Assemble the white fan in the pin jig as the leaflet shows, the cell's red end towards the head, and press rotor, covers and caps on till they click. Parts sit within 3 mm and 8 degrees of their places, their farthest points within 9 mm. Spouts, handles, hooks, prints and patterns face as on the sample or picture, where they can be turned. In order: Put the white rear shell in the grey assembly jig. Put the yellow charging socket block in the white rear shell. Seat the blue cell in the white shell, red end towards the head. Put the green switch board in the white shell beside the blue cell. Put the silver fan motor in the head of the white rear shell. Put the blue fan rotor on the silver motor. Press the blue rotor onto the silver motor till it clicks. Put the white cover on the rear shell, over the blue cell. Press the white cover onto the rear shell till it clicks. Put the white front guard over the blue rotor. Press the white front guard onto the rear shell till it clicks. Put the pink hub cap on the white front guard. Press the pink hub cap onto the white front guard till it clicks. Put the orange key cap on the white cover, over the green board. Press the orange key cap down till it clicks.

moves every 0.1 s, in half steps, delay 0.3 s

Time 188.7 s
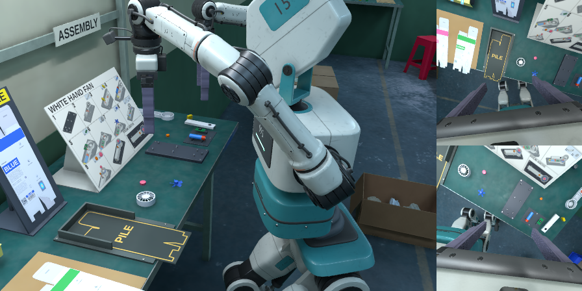C528 R491625583500600500487500599128e551575625 L461610492500600500487500599128e515564445

hold
B500500498
B500500494
B500500487
B500500480
B500500474
R502500501 B500500468
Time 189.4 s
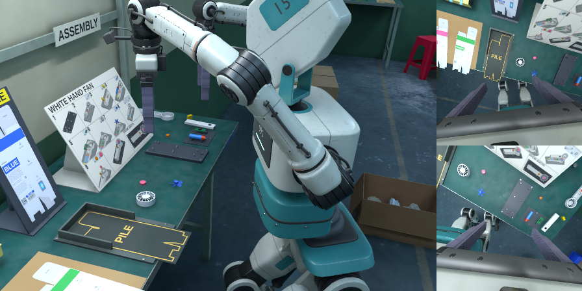C528 R492625584500600500488500599128e552575625 L460610493500600500488500599128e515564445

L499500502 B500500462
B500500456
B500500451
L502500501 B500500446
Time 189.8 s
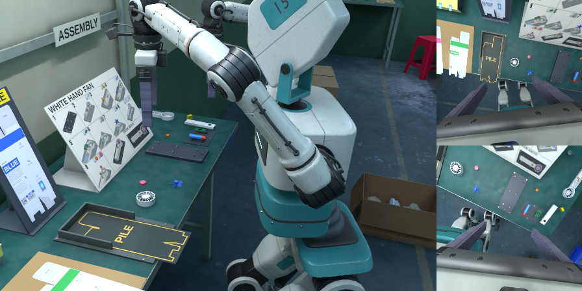C528 R499625591500600500497500600128e562575626 L460610503500600500497500600128e510564449

B500500441
B500500437
R502500501 B500500433
B500500429
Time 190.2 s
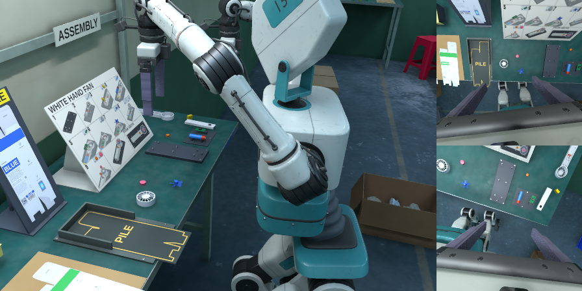C528 R514625601500600500513500599128e580575626 L460610520500600500512500599128e502564459

B500500426
B500500423
B500500421
B500500419
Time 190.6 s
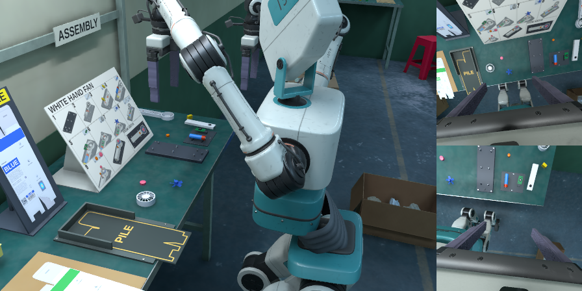C528 R535625611500600500533500594128e605575622 L466610543500600500533500594128e494564474

B500500418
B500500417
B500500417
B500500418
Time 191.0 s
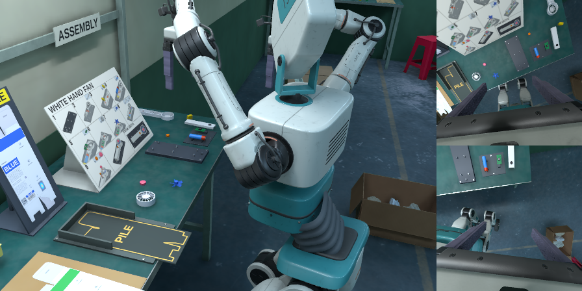C528 R562625616500600500555500583128e632575610 L478610568500600500555500583128e489564494

B500500419
B500500420
B500500421
B500500424
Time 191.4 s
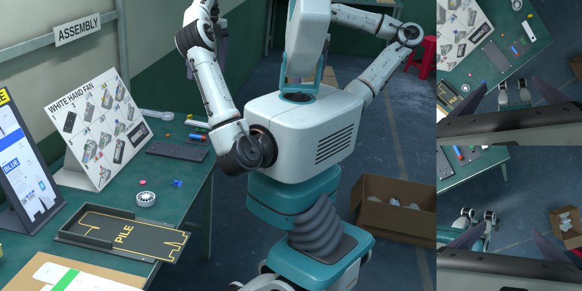C528 R590625615500600500575500566128e656575591 L497610589500600500575500566128e488564515

B500500427
B500500430
B500500434
B500500438
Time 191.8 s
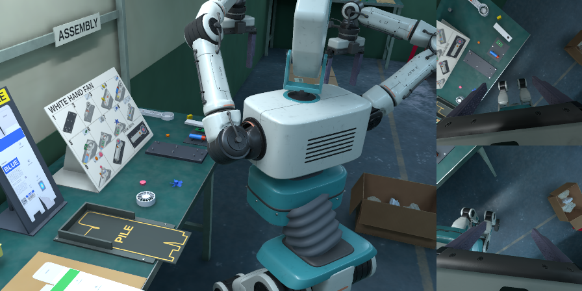C528 R616625607500600500589500547128e674575567 L519610604500600500588500547128e493564535

B500500442
B500500447
B500500452
R499500502 B500500458
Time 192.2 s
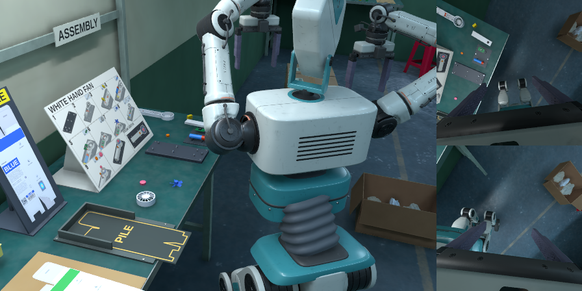C528 R635625595500600500596500528128e684575544 L540610612500600500596500528128e500564550

B500500464
B500500470
B500500476
B500500482
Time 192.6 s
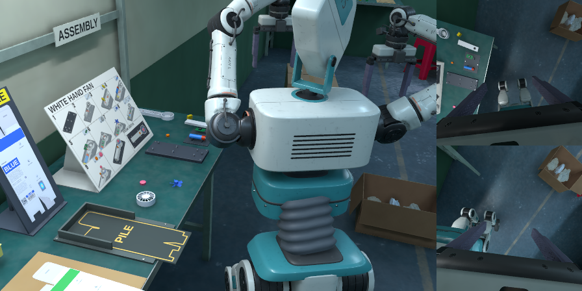C528 R647625585500600500599500514128e689575527 L555610615500600500599500514128e507564560

R499500502 L497500501 B500500488
hold
B505500499
B515500500
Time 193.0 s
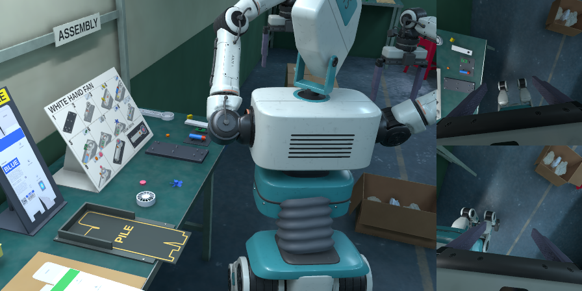C528 R652625580500600500600500507128e690575518 L563610616500600500600500507128e512564565

B527500500
B538500500
B547500500
B555500500
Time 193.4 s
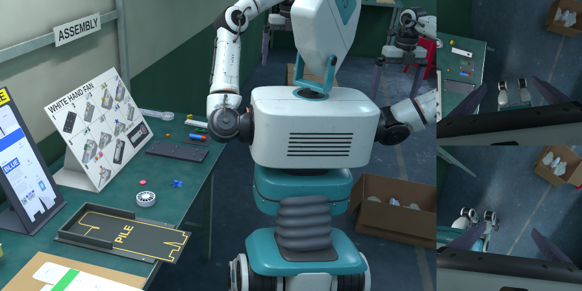C528 R652624583500600500600500507128e689575519 L563610620500600500600500507128e512564568

B560500500
B563500499
B563500499
B561500500
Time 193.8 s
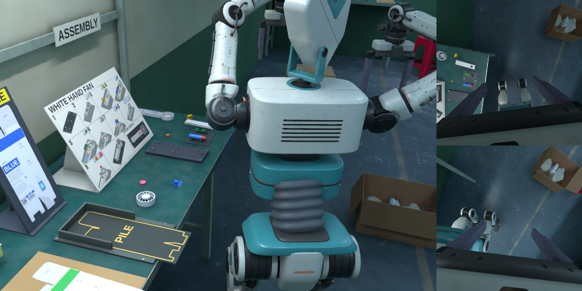C528 R651625606500600500600500507128e688575539 L561610642500600500600500507128e510564588

B556500500
B549500500
B540500500
B530500500
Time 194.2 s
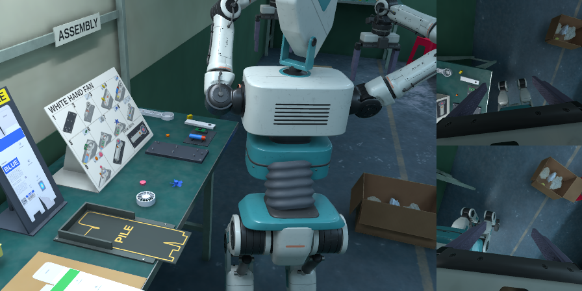C528 R649625633500600500600500506128e686575567 L559610670500600500600500506128e509564616

B519500500
B508500500
B501500504
B499500510
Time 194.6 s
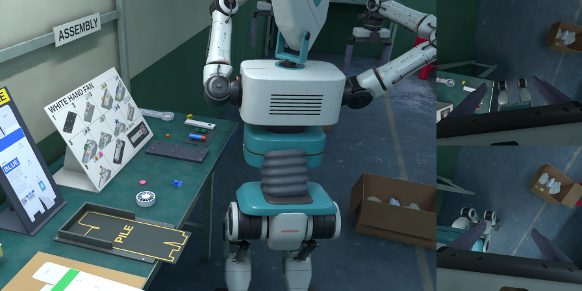C528 R648625650500600500600500506128e685575586 L558610687500600500600500506128e508564634

B499500517
B500500524
L498500499 B501500531
R497500501 B501500537
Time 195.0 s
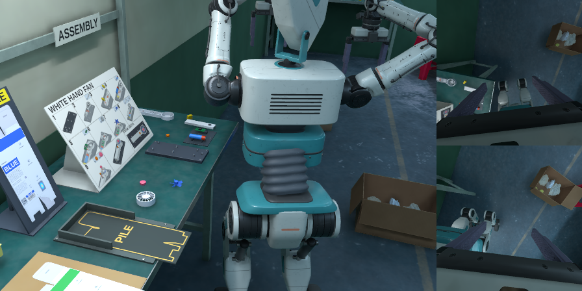C528 R646625652500600500600500508128e685575589 L556610687500600500600500508128e507564636

B500500543
B500500550
B500500555
L497500501 B500500560
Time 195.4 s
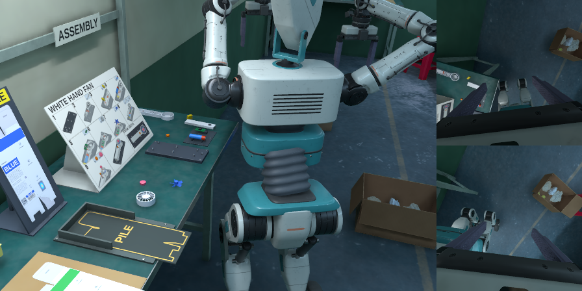C528 R638625660500600500598500519128e683574600 L545610686500600500598500519128e501564630

B500500565
B500500569
B500500572
B500500575
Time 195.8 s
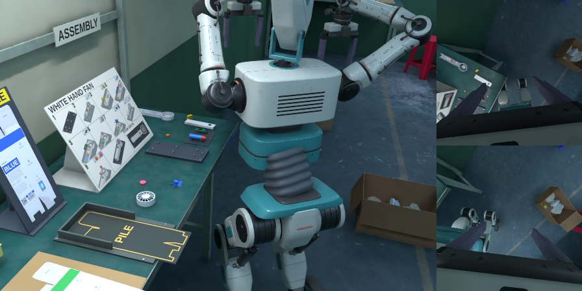C528 R622625672500600500593500536128e678574620 L526610680500600500593500536128e493564618

B500500578
B500500580
B500500581
B500500582
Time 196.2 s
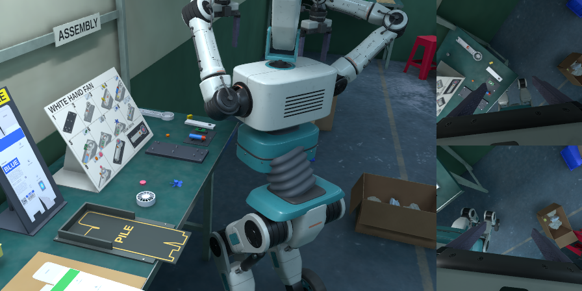C528 R599625682500600500583500556128e665574644 L504610669500600500583500556128e486564601

B500500582
R498500499 B500500582
B500500581
R500500500 B500500579
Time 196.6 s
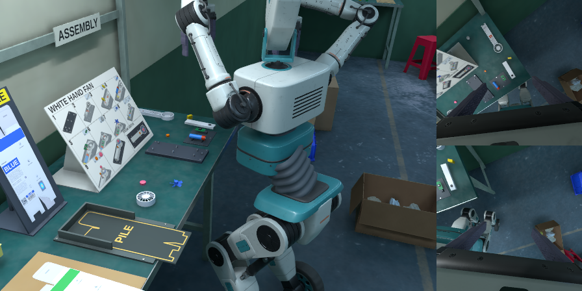C528 R572625687500600500566500575128e646574667 L483610650500600500566500575128e482564581

B500500577
B500500574
B500500570
B500500566
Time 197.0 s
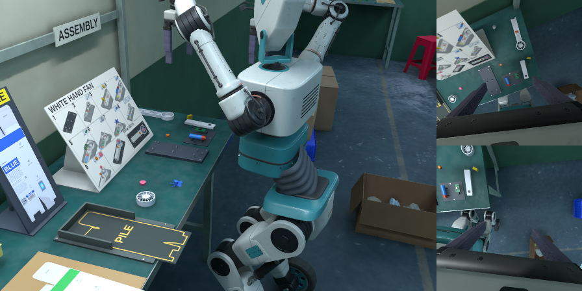C528 R544625686500600500546500589128e621574684 L467610628500600500546500589128e484564560

B500500562
B500500557
B500500552
B500500546
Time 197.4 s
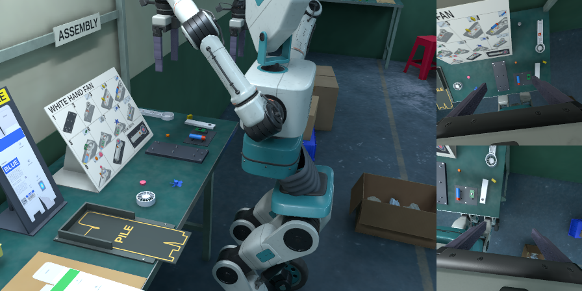C528 R522625679500600500526500597128e596574693 L459610606500600500526500597128e490564543

R502500501 B500500540
B500500534
L501500503 B500500527
B500500520
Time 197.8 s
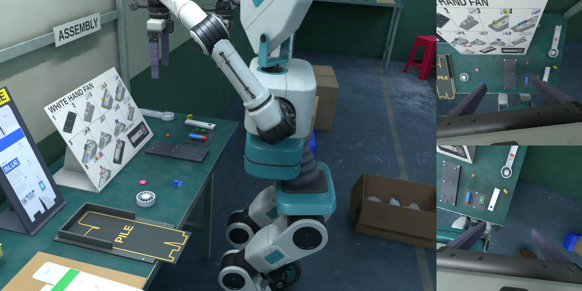C528 R507625671500600500510500599128e577574697 L455610589500600500510500599128e497564531

B500500513
R502500501 B500500506
hold
hold
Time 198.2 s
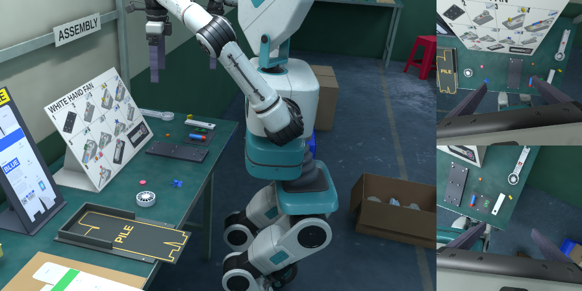C528 R500625666500600500503500600128e566574697 L455610580500600500503500600128e501564525

hold
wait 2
R498500504499502502500
R497500510496504503500
R493500517494508503500
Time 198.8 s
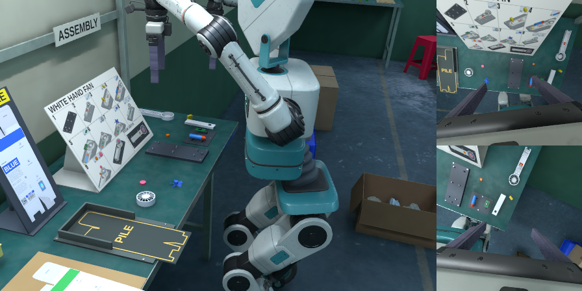C528 R500625666500600500502500600128e565575698 L455610580500600500502500600128e502564525

R490502527490510506500
R486504534487514507500e513536523
R485508540485516508500e514540524
R481514544484518509500
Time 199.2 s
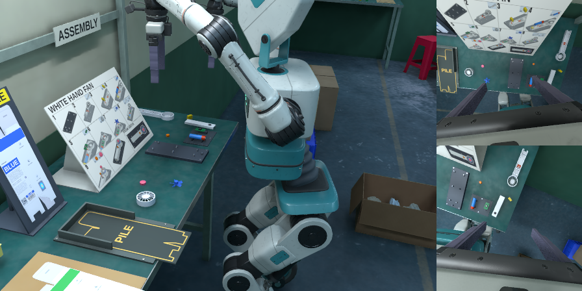C528 R498625669498600496507504600128e566577699 L455610580500600500502500600128e502564525

R479522548482520508500
R474530548478520506500
R470538543478518504500e488574530
R464546537478516502500e478578529
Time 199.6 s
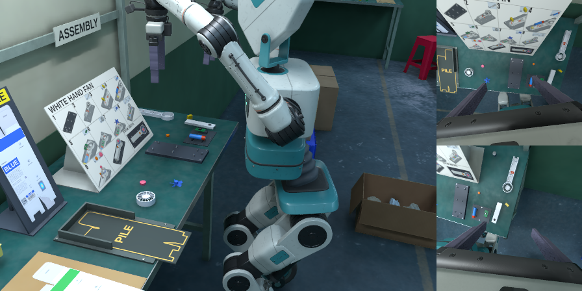C528 R495627678490598484519517597128e569587705 L455610580500600500502500600128e502564525

R458554532479514500500e463578526
R451560519481510497500e455574521
R444564506485506494500e441568516
R438564496488504493500e431560510
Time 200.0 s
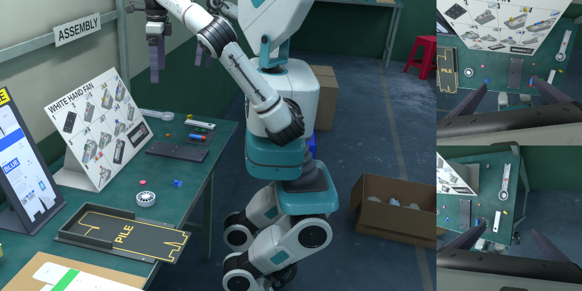C528 R487636687484594468530535589128e567603712 L455610580500600500502500600128e502564525

R433562485493500492500e424554502
R432558475499498490500e416540496 Le499496497
R430550469505496491500e416524491
R428540466511494492500e411512484
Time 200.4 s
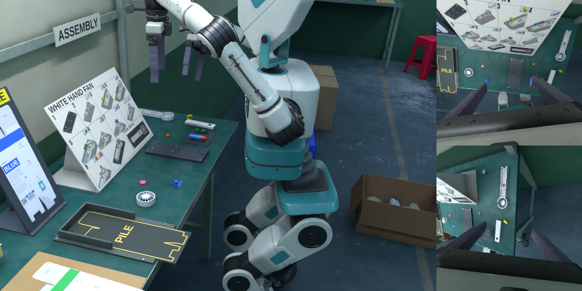C528 R475650688487590458536544582128e554619715 L455610580500600500502500600128e502564525

R432532466514492491500e414500479
R439522469517494493500e422488476
R444512474522494496500e428478473 Le500502500
R449504481524494497500e436470470 Le500504500
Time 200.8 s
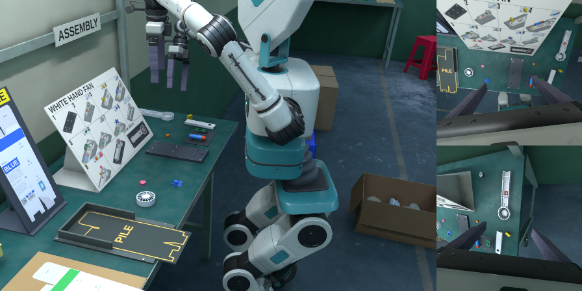C528 R459661680496592461535538586128e535625713 L455610580500600500502500600128e501563524

R454498489526496498500e444466470
R458492493525498500500e454466471
R463488496522498501500e461470472
R470484500520500502500e474468477
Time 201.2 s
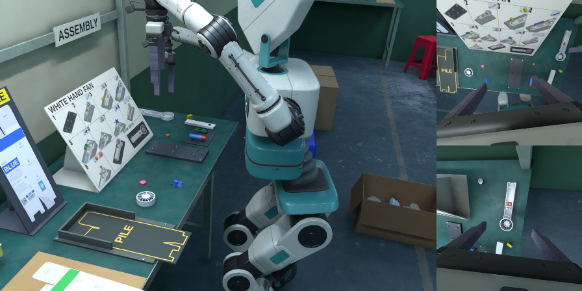C528 R447663675501597477532521592128e518621707 L455610580500600500502500600128e501564524

R476484503517500502500e483472482
R483486502514500503500e487480486
R488492501510500503500
hold
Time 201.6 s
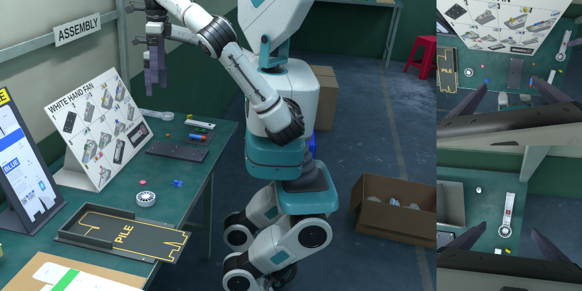C528 R439660675501600494532505595128e509613700 L455610580500600500502500600128e501564525

R499500502
hold
R500500500
hold
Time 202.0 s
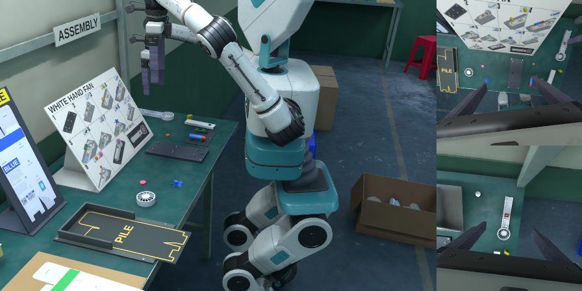C528 R437658675500600500531500595128e506610698 L455610580500600500502500600128e501564525

R498504499500500500460 L500504496500500500460
R496512498501500498460 L503514486500500500460
R491524495501500498460 L507530470500500500460
R485540494 L512548448
R481552492 L516562432500500500460e513494414
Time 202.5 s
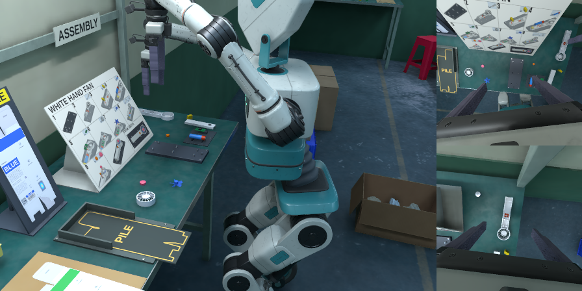C528 R437659675500600500531500595128e506611698 L455610580500600500502500600128e501564524

R481554492500500500460 L519570426500500500460e516500411
R485548494500500500460 L520574425500500500460e512510411
R492534498 L519574422501500498469e500528407
R498518499 L520574420e500536411
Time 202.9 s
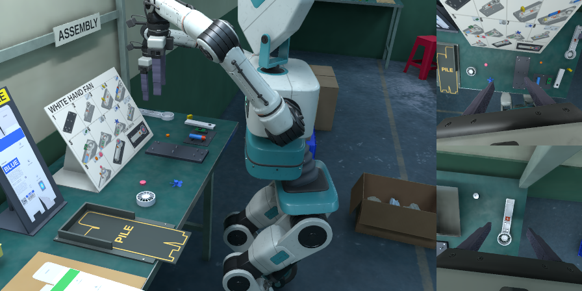C528 R434667674501600500532500595090e504613697 L458620569500600500502500600078e503563510

R500508500 L520576420498500499500
L521574423
L521574423
L518572424
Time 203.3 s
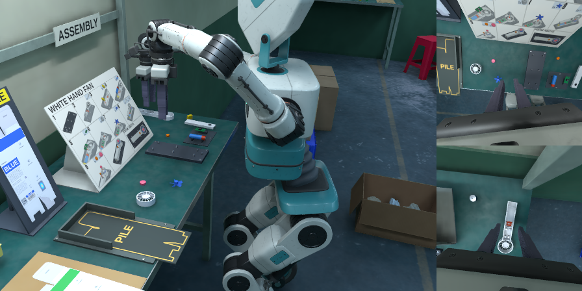C528 R432675673501600500531500595050e503616696 L462637552500600501502499600026e504568489

L518570428
L516558441e515550442
L511538458
L506522476
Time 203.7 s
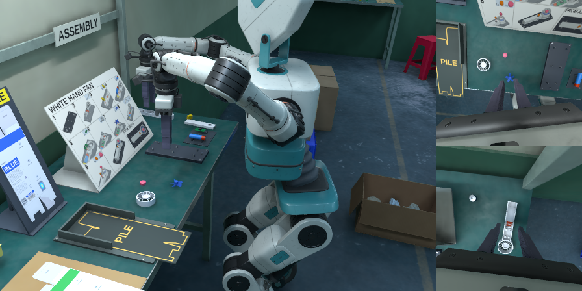C528 R432675673501600500532500595050e503616696 L466654535500600500502500600026e508576473

hold
hold
hold
hold
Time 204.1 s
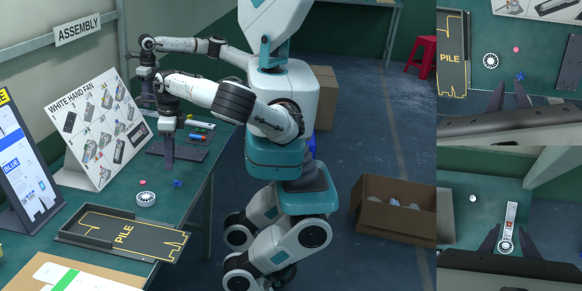C528 R432675673501600500532500595050e503616696 L469663525500600500502500600026e511585463

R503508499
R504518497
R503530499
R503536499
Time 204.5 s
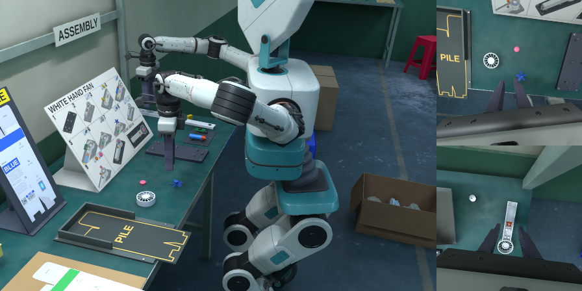C528 R432675673501600500531500595050e503616696 L469663525500600500502500600026e511584463

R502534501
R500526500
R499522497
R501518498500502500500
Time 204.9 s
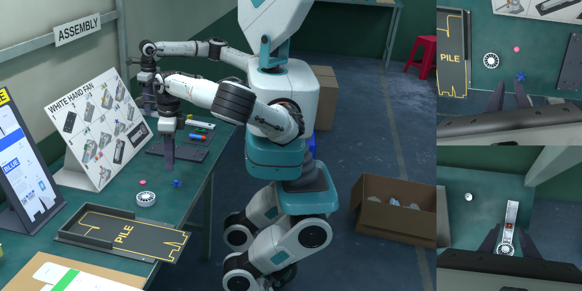C528 R433682673501600500531499595050e504619697 L469663525500600500502500600026e511584463

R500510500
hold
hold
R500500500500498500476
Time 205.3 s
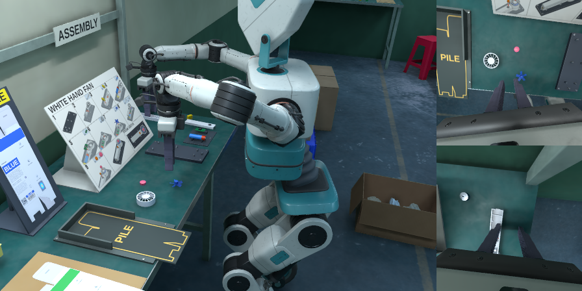C528 R433686673501600500532500595050e504621697 L469663525500600500502500600026e511584463

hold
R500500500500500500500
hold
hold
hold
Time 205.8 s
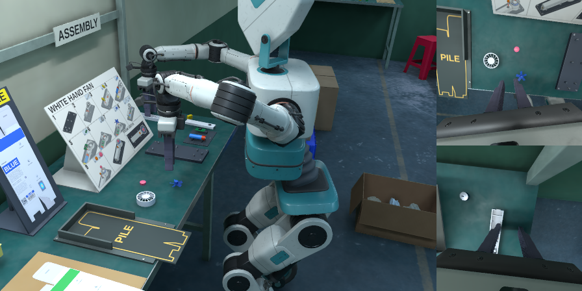C528 R433686673501600500532500595050e504621697 L469663525500600500502500600026e511584463

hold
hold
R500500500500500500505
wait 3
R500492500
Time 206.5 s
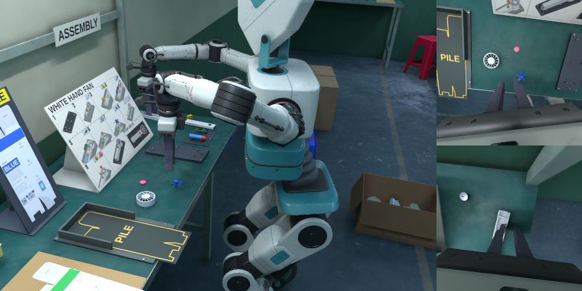C528 R433686673501600500532500595026e504621697 L469663525500600500502500600026e511584463

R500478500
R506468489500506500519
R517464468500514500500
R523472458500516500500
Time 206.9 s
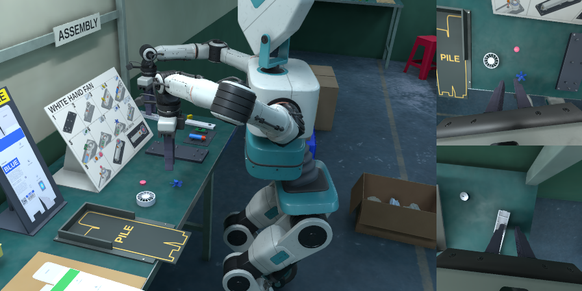C528 R433685673501600500532500595031e504621697 L469663525500600500502500600026e511584463

R520486463500512500500
R513498475
hold
R501500498
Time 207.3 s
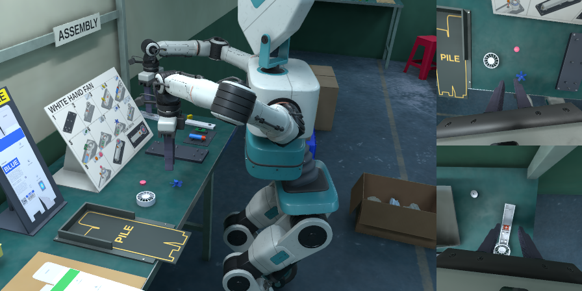C528 R437678666500600500540500591050e505618698 L469663525500600500502500600026e511584463

hold
hold
R500510500500502500500
R500522500
R499528502
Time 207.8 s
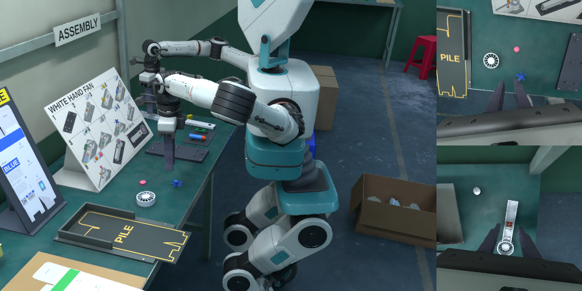C528 R438678664500600500542500591050e505618698 L469663525500600500502500600026e511584463

R499526502
R500524500
R500520500
R500510500
